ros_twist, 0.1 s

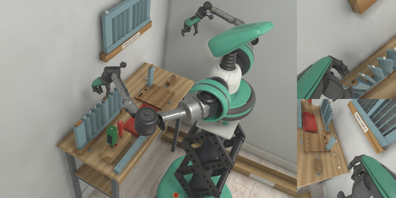R 401 -479 316, 0 0 -100, 70 71 0, 41, tips 16 9 116, 15 85 118, 6 43 74, -9 40 66, -21 39 59. L 565 261 258, -9 -3 -100, -99 12 9, 34, tips 12 -22 124, 21 -71 125, 4 -71 125, -10 -40 67, -22 -39 60. Base. Camera -171 1174 1291, 33 -66 -68, -86 -50 6

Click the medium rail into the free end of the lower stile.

right_twist: {linear: {x: 0.000, y: 0.000, z: 0.000}, angular: {x: 0.00, y: 0.00, z: 0.00}}
right_gripper: {position: 0.040}
right_thumb: {thumb_x: 0.000, thumb_y: 0.000, thumb_z: 0.000}
right_index: {index_x: 0.000, index_y: 0.000, index_z: 0.000}
right_middle: {middle_x: 0.000, middle_y: 0.000, middle_z: 0.000}
right_ring: {ring_x: 0.000, ring_y: 0.000, ring_z: 0.000}
right_little: {little_x: 0.000, little_y: 0.000, little_z: 0.000}
left_twist: {linear: {x: 0.000, y: 0.000, z: 0.000}, angular: {x: 0.00, y: 0.00, z: 0.00}}
left_gripper: {position: 0.034}
left_thumb: {thumb_x: 0.000, thumb_y: 0.000, thumb_z: 0.000}
left_index: {index_x: 0.000, index_y: 0.000, index_z: 0.000}
left_middle: {middle_x: 0.000, middle_y: 0.000, middle_z: 0.000}
left_ring: {ring_x: 0.000, ring_y: 0.000, ring_z: 0.000}
left_little: {little_x: 0.000, little_y: 0.000, little_z: 0.000}
cmd_vel: {linear: {x: 0.000, y: 0.000}, angular: {z: 0.00}}
